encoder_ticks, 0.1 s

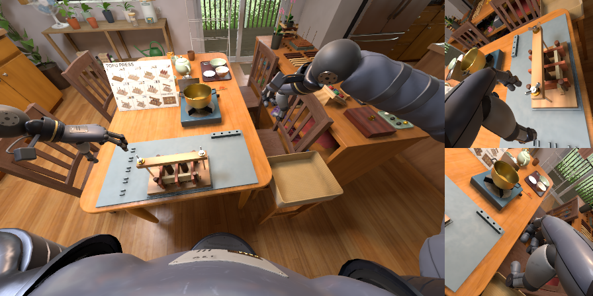R joints 90 47 -76 117 70 -76 45, 518 -119 379, 0 0 -100, 90 43 0, 22, tips 17 21 106, 17 73 108, 6 44 74, -10 40 66, -21 39 60. L joints 79 102 -86 114 116 -55 -47, 380 418 277, 0 0 -100, -65 76 0, 80, tips 15 1 124, 24 -94 126, 7 -94 125, -10 -41 66, -21 -39 60. Torso joints 749. Base. Camera 123 6 702, 59 5 -80, 8 -100 0
3073,2587,1182,3376,2848,1186,2563,22,17,21,106,17,73,108,6,44,74,-10,40,66,-21,39,60,2943,3213,1073,3349,3367,1420,1508,80,15,1,124,24,-94,126,7,-94,125,-10,-41,66,-21,-39,60,749,0,0,2048

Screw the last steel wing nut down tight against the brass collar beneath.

3072,2587,1181,3376,2847,1187,2563,22,17,21,107,16,74,108,6,44,74,-10,40,66,-21,39,59,2951,3233,1055,3362,3344,1445,1550,81,15,2,125,24,-95,126,6,-94,126,-10,-41,66,-21,-39,60,750,0,0,2048
